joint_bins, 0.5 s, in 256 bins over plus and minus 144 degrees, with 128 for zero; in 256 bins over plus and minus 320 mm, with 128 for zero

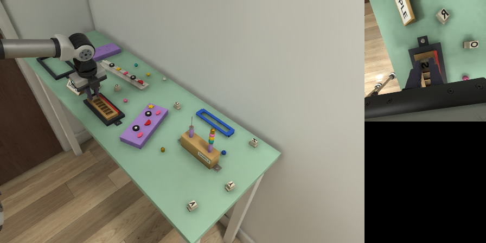R joints -69 105 106 97 91 71 -98, 754 248 45, 12 20 -97, 93 -36 4, 17. Torso joints 602. Base. Camera 251 -358 629, 64 30 -71, 43 -90 1

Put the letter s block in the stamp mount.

129 127 128 125 126 130 131 73 128 128 128 128
